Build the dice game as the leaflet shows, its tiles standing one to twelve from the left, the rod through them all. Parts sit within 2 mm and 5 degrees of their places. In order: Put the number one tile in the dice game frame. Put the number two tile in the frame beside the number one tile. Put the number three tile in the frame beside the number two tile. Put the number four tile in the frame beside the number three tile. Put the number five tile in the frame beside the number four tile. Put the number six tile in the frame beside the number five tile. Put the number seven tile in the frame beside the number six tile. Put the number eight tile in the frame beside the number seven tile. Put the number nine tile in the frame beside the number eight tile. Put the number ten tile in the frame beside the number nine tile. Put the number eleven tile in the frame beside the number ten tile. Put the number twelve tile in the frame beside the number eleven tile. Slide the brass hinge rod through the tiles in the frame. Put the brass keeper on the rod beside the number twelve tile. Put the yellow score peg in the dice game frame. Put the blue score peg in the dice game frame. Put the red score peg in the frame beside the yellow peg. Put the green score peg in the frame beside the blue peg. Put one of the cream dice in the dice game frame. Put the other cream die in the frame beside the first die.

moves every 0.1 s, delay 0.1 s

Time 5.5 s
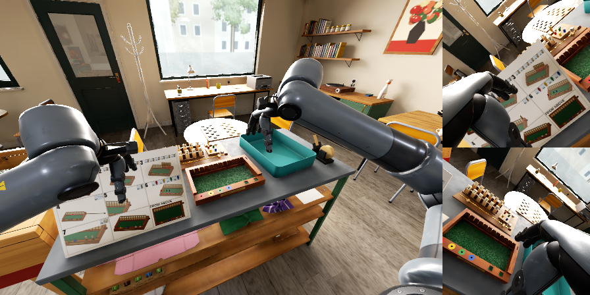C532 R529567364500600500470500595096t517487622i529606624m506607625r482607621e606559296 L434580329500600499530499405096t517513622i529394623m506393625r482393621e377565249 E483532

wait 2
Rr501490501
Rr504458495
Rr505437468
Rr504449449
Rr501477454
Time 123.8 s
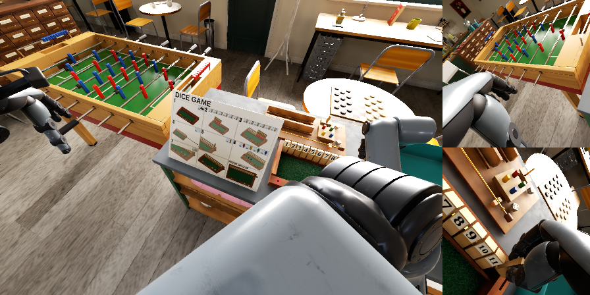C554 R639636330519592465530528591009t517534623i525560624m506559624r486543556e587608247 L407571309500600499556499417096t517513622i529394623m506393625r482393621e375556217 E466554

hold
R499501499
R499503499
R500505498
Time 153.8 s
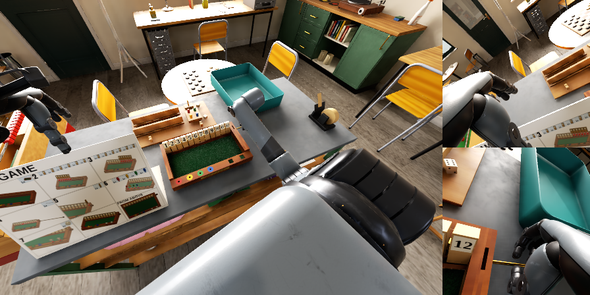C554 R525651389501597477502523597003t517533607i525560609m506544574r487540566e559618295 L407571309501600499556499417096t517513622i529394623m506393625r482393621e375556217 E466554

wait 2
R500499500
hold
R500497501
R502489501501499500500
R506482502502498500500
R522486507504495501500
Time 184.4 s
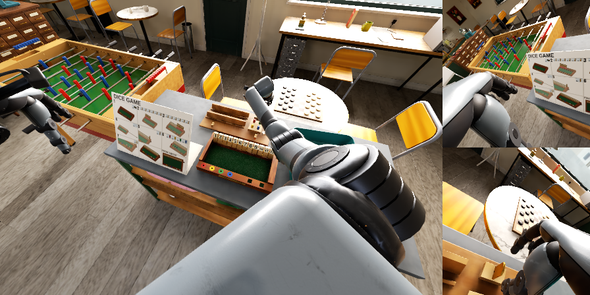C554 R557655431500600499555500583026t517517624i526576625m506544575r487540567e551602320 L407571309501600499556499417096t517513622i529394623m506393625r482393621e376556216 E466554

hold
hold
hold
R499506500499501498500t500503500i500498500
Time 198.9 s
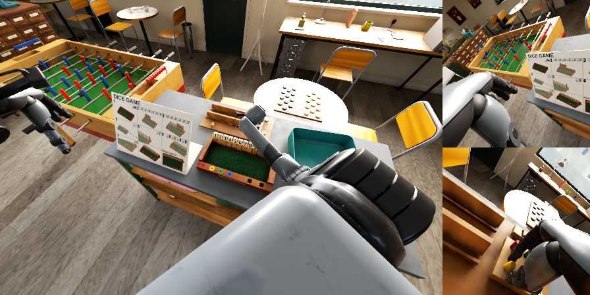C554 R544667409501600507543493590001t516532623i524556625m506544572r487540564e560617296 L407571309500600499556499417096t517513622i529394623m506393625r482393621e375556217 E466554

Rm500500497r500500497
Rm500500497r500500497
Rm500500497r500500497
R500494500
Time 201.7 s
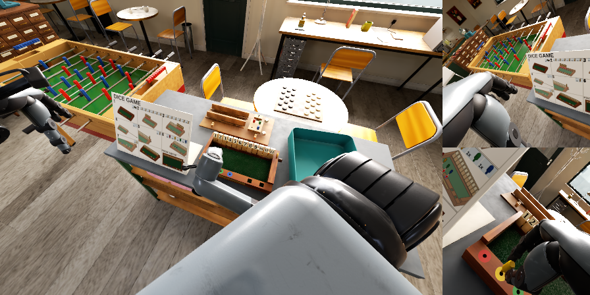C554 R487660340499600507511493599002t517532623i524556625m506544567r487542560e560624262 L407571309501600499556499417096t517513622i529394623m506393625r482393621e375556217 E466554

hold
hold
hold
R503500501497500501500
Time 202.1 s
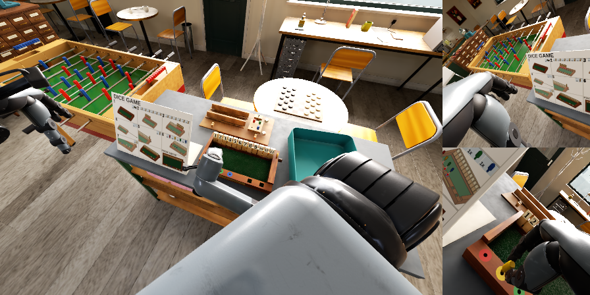C554 R487660340499600507511493599002t517532623i524556625m506544568r487542560e560624262 L407571309501600499556499417096t517513622i529394623m506393625r482393621e375556217 E466554

R505500502495500502500
R503501501
R501501500499500501500
R500502500
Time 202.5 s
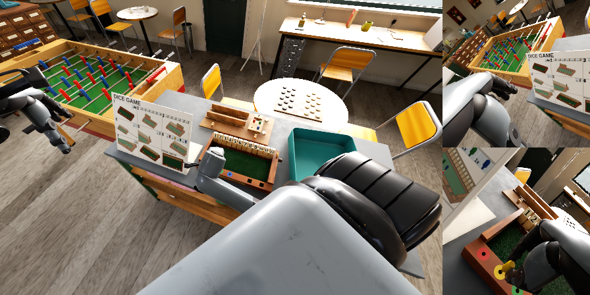C554 R488660340497600502511498599002t517532623i524556625m506544568r487542560e560624262 L407571309500600499556499417096t517513622i529394623m506393625r482393621e375556217 E466554

R500502500
R500503500
R500504500
R500505500
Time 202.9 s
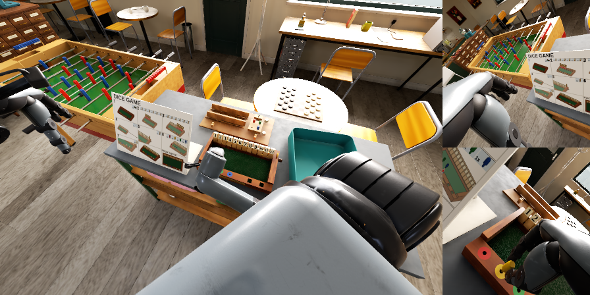C554 R488661340496600502511498599002t517532623i524556625m506544568r487542560e560624262 L407571309501600499556499417096t517513622i529394623m506393625r482393621e375556217 E466554

R500506500
R500507500
R500506500
R500505500
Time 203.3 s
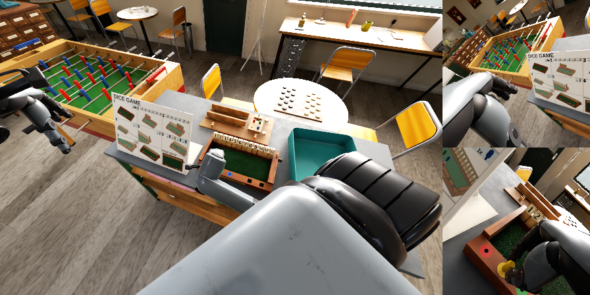C554 R488664340496600502511498599002t517532623i524556625m506544568r487542560e560624261 L407571309501600499556499417096t517513622i529394623m506393625r482393621e375556217 E466554

hold
R500501500
hold
hold
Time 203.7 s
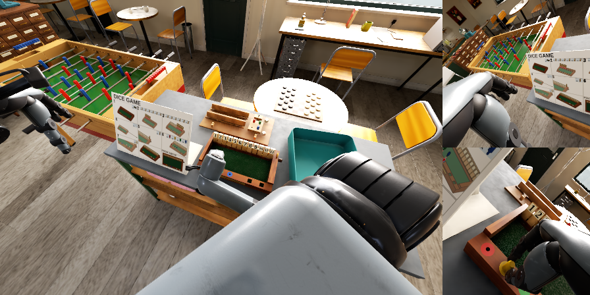C554 R488665340496600502511498599002t517532623i524556625m506544568r487542560e560624261 L407571309501600499556499417096t517513622i529394623m506393625r482393621e375556217 E466554

hold
Rt500502499i500498499
R500499500t501500500i500499500
Rt500499500i500501500
Rt500498500i500502500
Rt500498500i500502500
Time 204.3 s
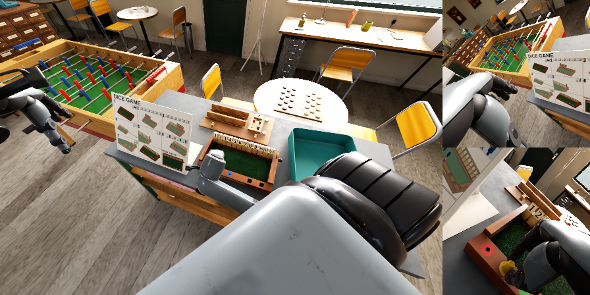C554 R488665340496600502511498599003t517531624i524557625m506544568r487542560e560624261 L407571309501600499556499417096t517513622i529394623m506393625r482393621e375556217 E466554

Rt500497500i500503500
R501499500t500492500i501510500m500500503r500499503
R501496500t500492500i501511500m500500505r500499505
R501488499t500495500m500500505r500499505
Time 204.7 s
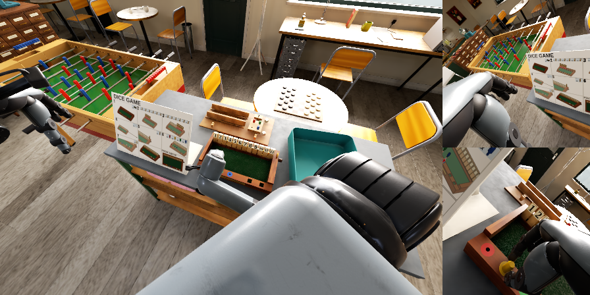C554 R488665340496600502511498599012t517525624i525564625m506544569r487541562e561624261 L407571309501600499556499417096t517513622i529394623m506393625r482393621e375556217 E466554

R502479500t500499500m500500504
R508471507500502500500r500500502e501500507
R516469516500503500500
R525479526500504499500
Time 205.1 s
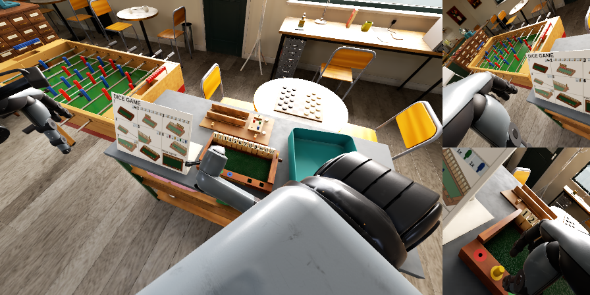C554 R490656341496600503512498599018t517522623i526570625m506543574r487540566e561624262 L407571309501600499556499417096t517513622i529394623m506393625r482393621e376556217 E466554

R532491533500505499500m500500501
R536497536501505499500
R537498537501505500500
R536499537501505500500e510496515
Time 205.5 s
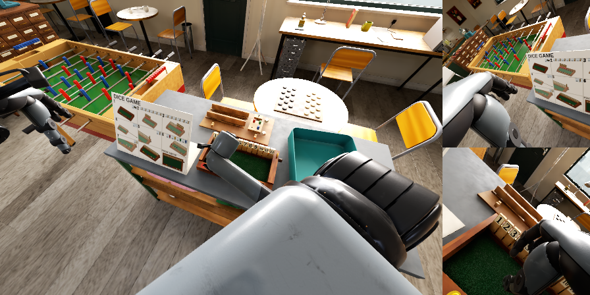C554 R505650357498600503520497598018t517522624i526570625m506543575r487541566e564623268 L407571309501600499556499417096t517513622i529394623m506393625r482393621e375556217 E466554

R536499536501505499500e510495517
R536499536501506499500e507495516
R536498536501506499500e505496516
R536498536502505499500e505495518
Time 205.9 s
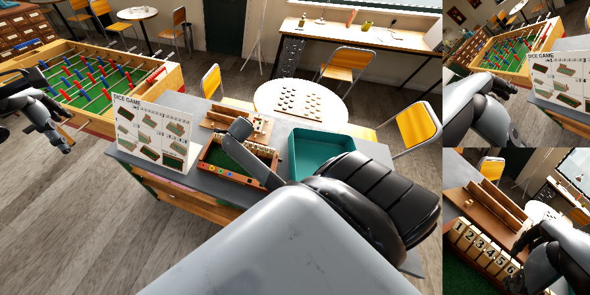C554 R521650373498600504528497596018t517522624i526570625m506543575r487541566e567621276 L407571309501600499556499417096t517513622i529394623m506393625r482393621e375556217 E466554

R536498536502505499500e505495519
R536499536501506500500e504494520
R535499537501506500500e503493522
R535499536501505499500
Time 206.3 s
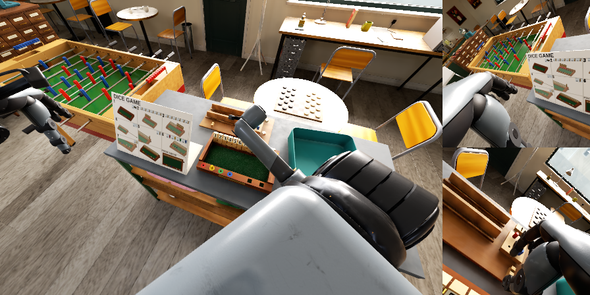C554 R535650387499600505535495594018t517522624i526570625m506543575r487541566e568619282 L407571309501600499556499417096t517513622i529394623m506393625r482393621e375556217 E466554

R534502534501505499500
R528513529501504499500
R521524522501503499500
R511526512
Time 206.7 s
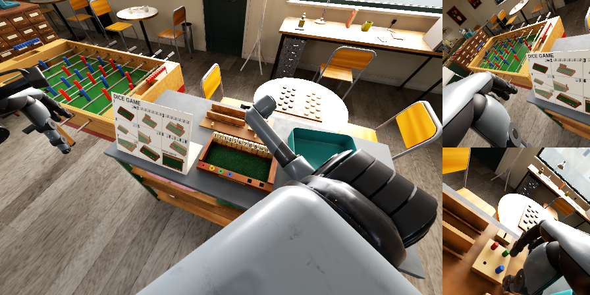C554 R550653403501600506542494591018t517522624i526570625m506543575r487541566e568615293 L407571309500600499556499417096t517513622i529394623m506393625r482393621e375556217 E466554

R503522503
R499512499501500500500
R499504499
hold
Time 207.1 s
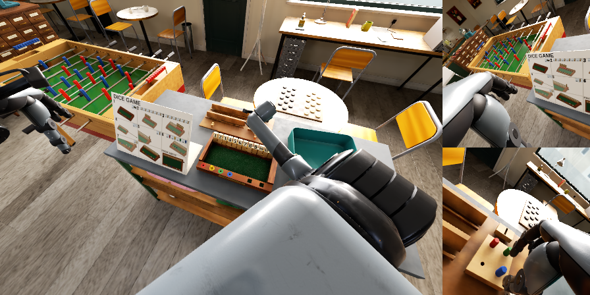C554 R552661405501600506543494590018t517522624i526570625m506543575r487541566e567616293 L407571309500600499556499417096t517513622i529394623m506393625r482393621e375556217 E466554

hold
R500505500t500503500i500496500
R499510499t500505500i500493500
R499512499
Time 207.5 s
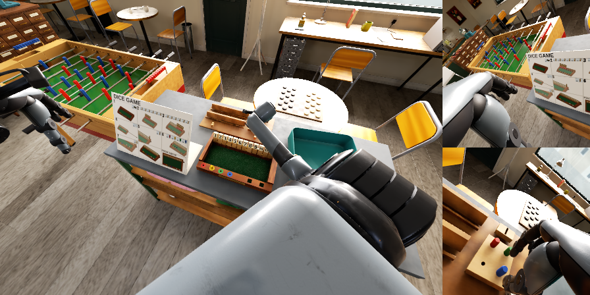C554 R552662405501600507543494590015t517524624i525568625m506543575r487541566e567616293 L407571309500600499556499417096t517513622i529394623m506393625r482393621e375556217 E466554

R499512500t499504500i499493499
R499509500t499504500i499493499
R500506499t500504500
Rt500504500i499496500
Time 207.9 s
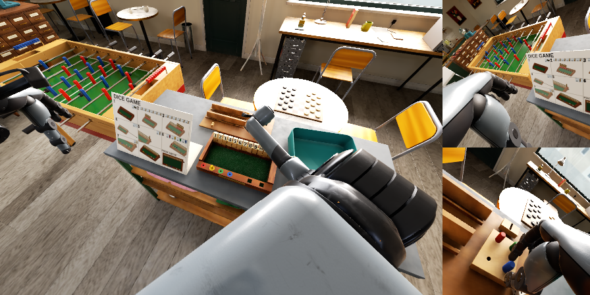C554 R551667405501600507543493590006t516529624i525559625m506543575r487541566e566617292 L407571309501600499556499417096t517513622i529394623m506393625r482393621e375556217 E466554

Rt500504500
Rt500505500i500501500
Rt501503499i500496498m500500499
Rt501506498i499492497m500500497r500500498
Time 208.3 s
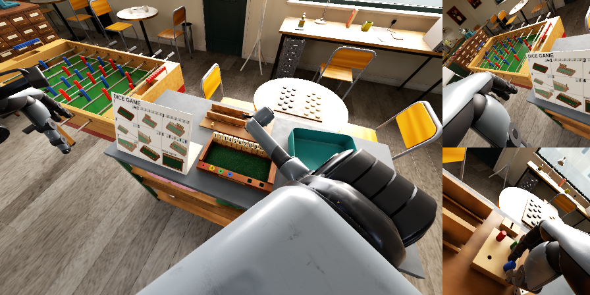C554 R552667405501600507543493590002t516533624i525559625m506543575r487541566e566617292 L407571309501600499556499417096t517513622i529394623m506393625r482393621e375556217 E466554

Rt501507497i499489496r500500497
Ri499491497m500500497
Ri499491497m500500497r500500497
Rm500500497r500500497
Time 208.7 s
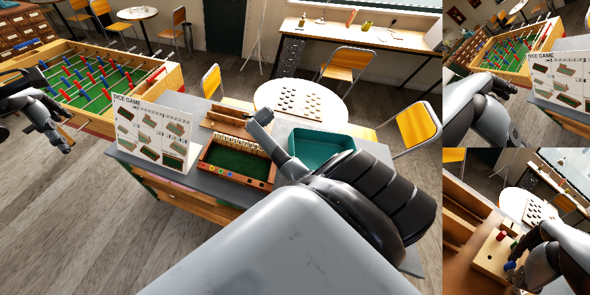C554 R552667405501600507543493590001t516533623i524557624m506544571r487541563e566617292 L407571309500600499556499417096t517513622i529394623m506393625r482393621e375556217 E466554

Rt502507498m500500497
Rm500500497r500500497
R500499499
Rm500500497r500501497
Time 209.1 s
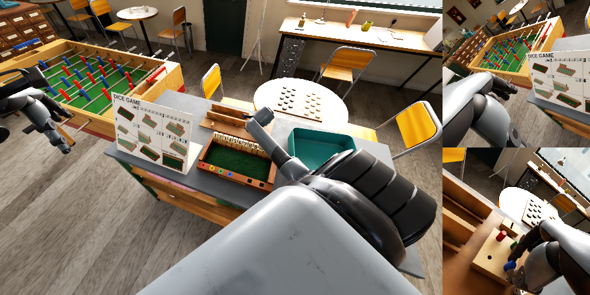C554 R552667405501600507543493590001t516533623i524557624m506544568r487541560e566617292 L407571309501600499556499417096t517513622i529394623m506393625r482393621e375556217 E466554

hold
hold
R500488500m500501498r500501499
R499476498
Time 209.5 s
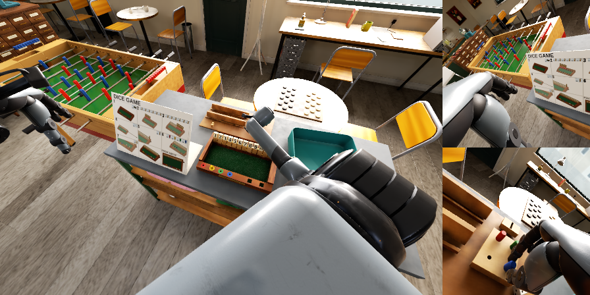C554 R552667405501600507543494590001t516533623i524557624m506544565r487542558e566616292 L407571309500600499556499417096t517513622i529394623m506393625r482393621e375556217 E466554

R495465492500499500500e510497495
R490461483500498500500t502507499i499493498e512498490
R483468470500496500500t502506499i499494498
R477480459500495500500t502507498i499493497
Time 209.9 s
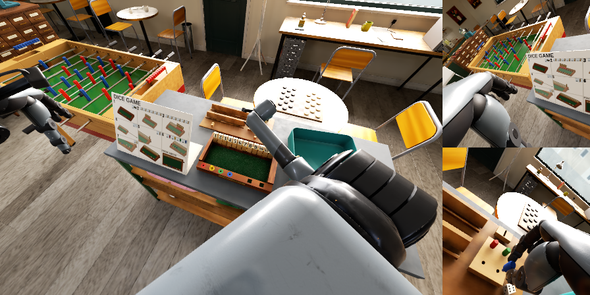C554 R548652400501600508540493591001t516533623i524557625m506545564r486542557e570617287 L407571309501600499556499417096t517513622i529394623m506393625r482393621e375556217 E466554

R473486454499494500500t502508498i499492497
R473488453499494500500
R472491453499494500500e506503470
R472495453499494500500e507501471
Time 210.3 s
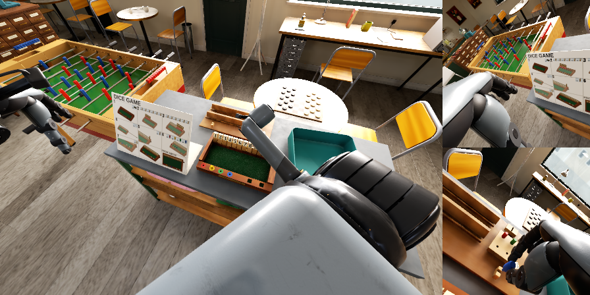C554 R539646383500600508533493594001t516533623i524557625m506545564r486542557e572619277 L407571309501600499556499417096t517513622i529394623m506393625r482393621e375556217 E466554

R473498453499493500500
R472501453500493500500
R472505452500494500500
R472508452499494500500
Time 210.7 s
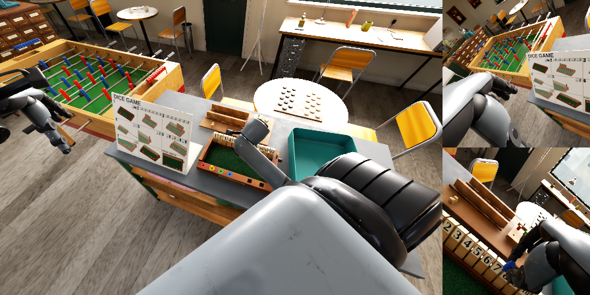C554 R525645359500600508523492597001t516533623i524557625m506545564r486542557e574619260 L407571309500600499556499417096t517513622i529394623m506393625r482393621e375556217 E466554

R472510453499494500500e504495473
R473513455499494500500e506494475
R476518460499494501500e504494477
R481523466499495501500e503494481
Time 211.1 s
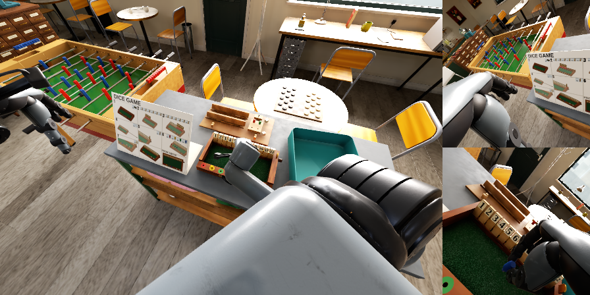C554 R513650339499600507514493599001t516533623i524557625m506545564r486542557e575616248 L407571309501600499556499417096t517513622i529394623m506393625r482393621e375556217 E466554

R488524479e502496489
R495521492500499500500t502504499i499494498
R500513499t502502500i500496499m500500501r500500501
Rm500500503r500499502
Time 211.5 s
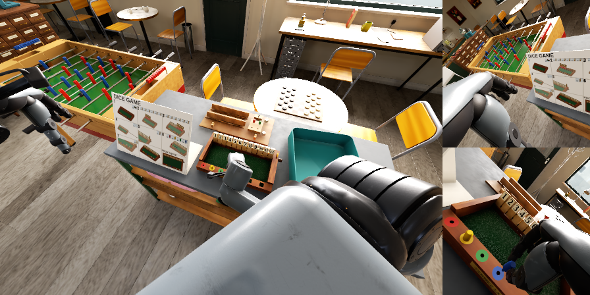C554 R509659332499600507511493599002t516533623i524557625m506545564r486542557e576615245 L407571309501600499556499417096t517513622i529394623m506393625r482393621e375556217 E466554

Rr500499503
Rt501504499m500500503
hold
R500500501497500500500
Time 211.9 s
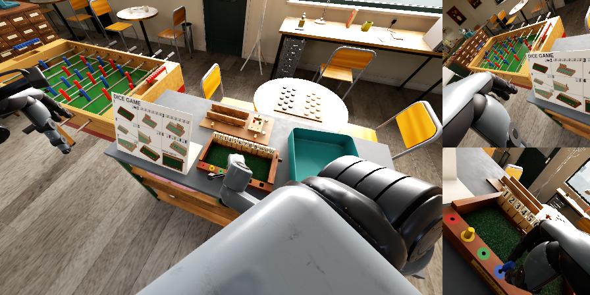C554 R509660332499600507511493599003t517532624i524557625m506545567r487541560e576615245 L407571309500600499556499417096t517513622i529394623m506393625r482393621e375556217 E466554

R500500503493500500500
R500499503492500500500
R499499502493500501500
R499500501
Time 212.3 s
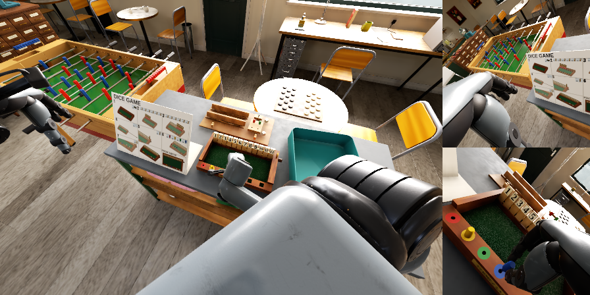C554 R509660332499600499511501599002t517532624i524557625m506545568r487541560e574617247 L407571309500600499556499417096t517513622i529394623m506393625r482393621e375556217 E466554

R500501500
R500502500
R500503500
R500503500
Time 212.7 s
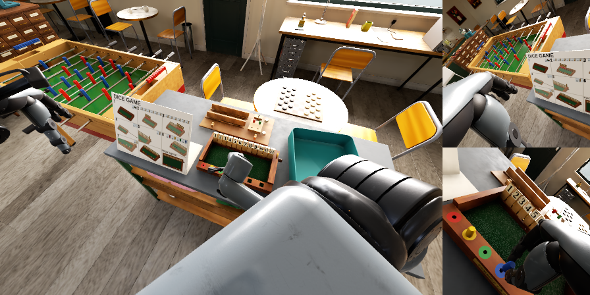C554 R509660332498600496511504599002t517532624i524557625m506545568r487541560e573617248 L407571309500600499556499417096t517513622i529394623m506393625r482393621e375556217 E466554

R500504500
R500505500
R500506500
R500507500
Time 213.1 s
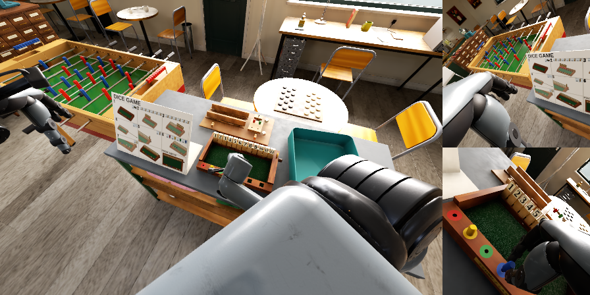C554 R509662332498600496511504599002t517532624i524557625m506545568r487541560e573617248 L407571309501600499556499417096t517513622i529394623m506393625r482393621e375556217 E466554

R500507500
R500505500
hold
R500501499
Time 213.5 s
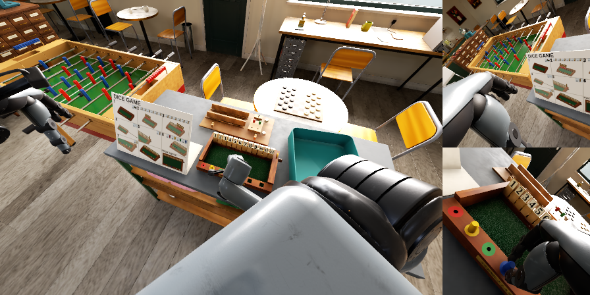C554 R509665332498600496511504599002t517532624i524557625m506545568r487541560e573617248 L407571309501600499556499417096t517513622i529394623m506393625r482393621e375556217 E466554

hold
hold
hold
R500499500t500502499i500498499
Rt500499500i500499500
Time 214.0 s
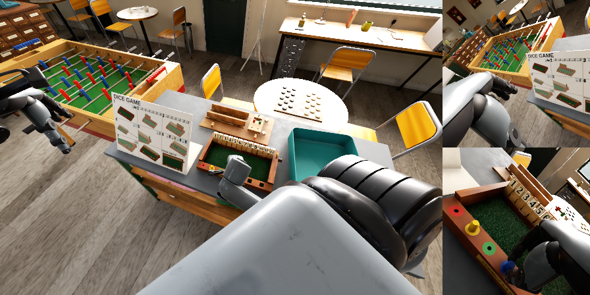C554 R509665332498600496511504599002t517532624i524557625m506545568r487541560e573617248 L407571309501600499556499417096t517513622i529394623m506393625r482393621e375556217 E466554

Ri500501500
R500499500t500498500i500502500
Rt500498500i500503500
Rt500497500i500503500
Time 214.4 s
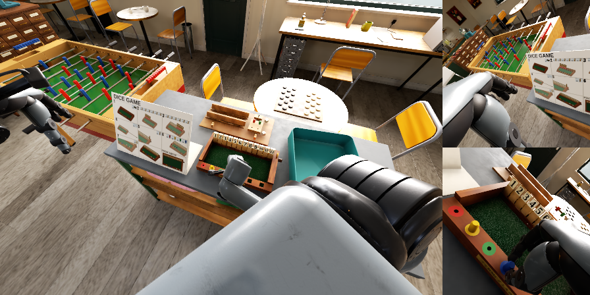C554 R509665332498600496511504599005t517530624i525559625m506545568r487541560e573617248 L407571309501600499556499417096t517513622i529394623m506393625r482393621e375556217 E466554

R501499500t500492500i501509500m500500503r500499503
R501497500i501510500m500499505r500499504
R500488501t500496500m500499505r500499505
R501478503t500499500m500500504
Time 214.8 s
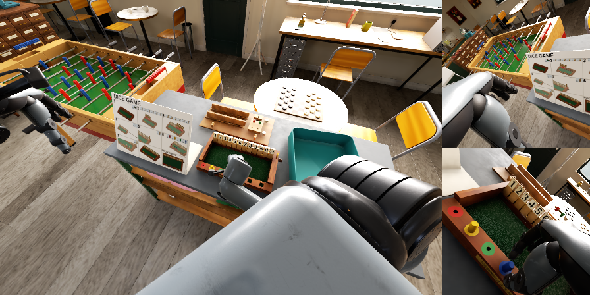C554 R509664332498600496511504599017t517523624i525568625m506544571r487540563e573617248 L407571309501600499556499417096t517513622i529394623m506393625r482393621e375556217 E466554

R505471512500501500500r500500502
R510469523500503499500r500500501e497505519
R515479535501504499500r500500501e497506525
R520491544502505500500e496505526
